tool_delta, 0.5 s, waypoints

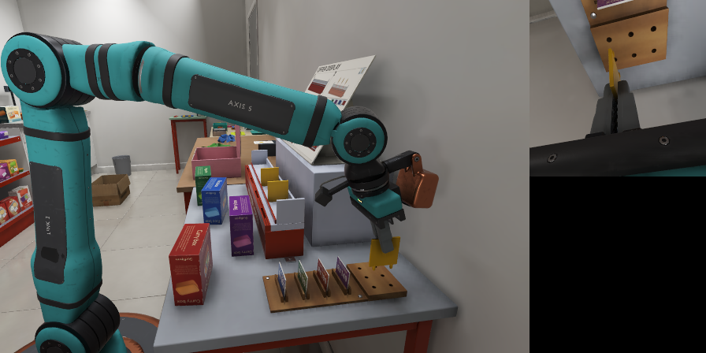R 224 292 501, 32 94 5, -15 0 99, 3. Camera 399, 0 29 96, 100 2 0

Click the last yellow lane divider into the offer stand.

R574625347500500500497
